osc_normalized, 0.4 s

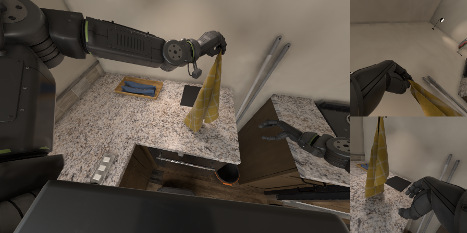R 403 -352 1152, 16 54 -83, 96 9 25, 35, tips 13 16 105, 18 63 105, 3 64 106, -10 64 102, -23 65 91. L 566 -114 1396, 49 -62 -62, -36 51 -78, 0, tips 11 -49 97, 18 -43 104, 2 -44 104, -10 -41 102, -23 -43 92. Base. Head 6 54. Camera 126 5 1603, 58 6 -81, 10 -100 0

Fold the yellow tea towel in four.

[0.000, 0.000, 0.000, 0.000, 0.000, 0.000, 0.13, 0.000, 0.000, 0.000, 0.000, 0.000, 0.000, 0.000, 0.000, 0.000, 0.000, 0.000, 0.000, 0.000, 0.000, 0.000, -0.022, -0.015, 0.020, -0.005, 0.000, -0.033, 1.00, 0.000, 0.000, 0.000, 0.000, 0.000, 0.000, 0.000, 0.000, 0.000, 0.000, 0.000, 0.000, 0.000, 0.000, 0.000, 0.000, 0.000, 0.000, 0.000, 0.000]
